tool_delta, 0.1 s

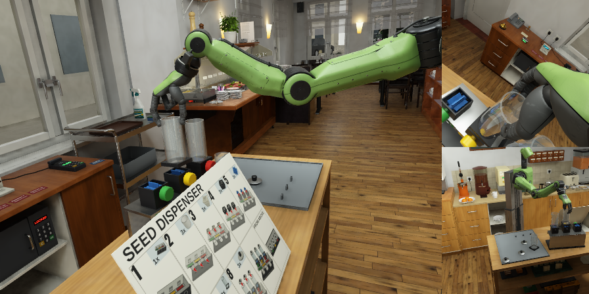R -155 185 852, 3 100 -6, -96 4 29, 51, tips 15 13 125, 24 79 125, 6 79 125, -10 43 56. Base. Camera 519, -2 30 95, 100 8 0

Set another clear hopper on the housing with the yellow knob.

R501501506500500500485t502530494i498485498m500485496r500500500 B500500500
